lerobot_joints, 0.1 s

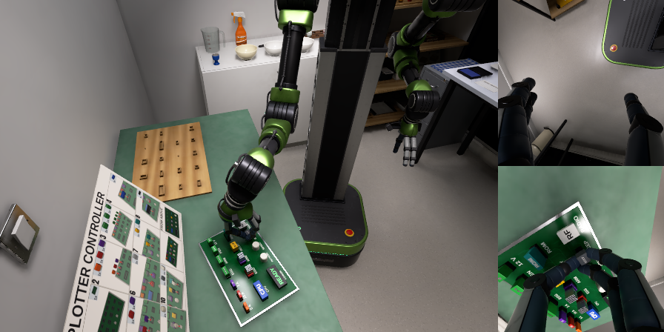R joints 9 26 81 -25 -93 -117, 621 -328 892, -2 20 -98, -24 95 20, 0, tips 0 -9 144, 12 15 146, -12 1 145. L joints 0 -52 138 0 -105 0, 164 221 832, 37 0 -93, -93 0 -37, 126, tips 0 75 145, 12 -74 147, -12 -74 147. Torso joints 644. Base. Camera 1067 -228 1594, -71 -13 -69, -14 99 -4
{"right_j1.pos": 9.1, "right_j2.pos": 25.5, "right_j3.pos": 81.1, "right_j4.pos": -25.3, "right_j5.pos": -93.0, "right_j6.pos": -117.0, "right_grip.pos": 0, "right_thumb_x.pos": 0.0, "right_thumb_y.pos": -9.3, "right_thumb_z.pos": 143.9, "right_index_x.pos": 11.5, "right_index_y.pos": 14.7, "right_index_z.pos": 145.9, "right_middle_x.pos": -11.5, "right_middle_y.pos": 1.3, "right_middle_z.pos": 144.6, "left_j1.pos": 0.3, "left_j2.pos": -51.9, "left_j3.pos": 138.4, "left_j4.pos": -0.1, "left_j5.pos": -104.9, "left_j6.pos": -0.4, "left_grip.pos": 100, "left_thumb_x.pos": 0.0, "left_thumb_y.pos": 75.2, "left_thumb_z.pos": 145.4, "left_index_x.pos": 11.5, "left_index_y.pos": -74.1, "left_index_z.pos": 146.5, "left_middle_x.pos": -11.5, "left_middle_y.pos": -74.1, "left_middle_z.pos": 146.5, "t1.pos": 643.7, "forward.pos": 0.0, "left.pos": 0.0, "turn_left.pos": 0.0}

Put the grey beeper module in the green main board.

{"right_j1.pos": 9.0, "right_j2.pos": 25.7, "right_j3.pos": 80.7, "right_j4.pos": -25.3, "right_j5.pos": -92.8, "right_j6.pos": -116.8, "right_grip.pos": 0, "right_thumb_x.pos": 0.0, "right_thumb_y.pos": 11.0, "right_thumb_z.pos": 133.2, "right_index_x.pos": 11.5, "right_index_y.pos": -12.2, "right_index_z.pos": 131.2, "right_middle_x.pos": -11.5, "right_middle_y.pos": -4.4, "right_middle_z.pos": 141.8, "left_j1.pos": 0.3, "left_j2.pos": -51.9, "left_j3.pos": 138.4, "left_j4.pos": -0.1, "left_j5.pos": -104.9, "left_j6.pos": -0.3, "left_grip.pos": 100, "left_thumb_x.pos": 0.0, "left_thumb_y.pos": 75.2, "left_thumb_z.pos": 145.4, "left_index_x.pos": 11.5, "left_index_y.pos": -74.1, "left_index_z.pos": 146.5, "left_middle_x.pos": -11.5, "left_middle_y.pos": -74.1, "left_middle_z.pos": 146.5, "t1.pos": 643.7, "forward.pos": 0.0, "left.pos": 0.0, "turn_left.pos": 0.0}
